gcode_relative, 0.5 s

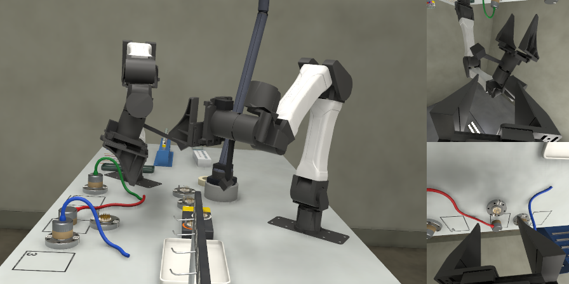R 346 -44 119, 27 -16 -95, 64 76 5, 75. L 320 84 240, -9 -100 3, 100 -9 1, 75. Camera 1120 664 424, -83 -52 -19, -54 84 8

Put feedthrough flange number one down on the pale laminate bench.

T1 G91 G1 X-5.7 Y-1.1 Z3.4 A-0.7 B0.7 C-0.6 S75.0
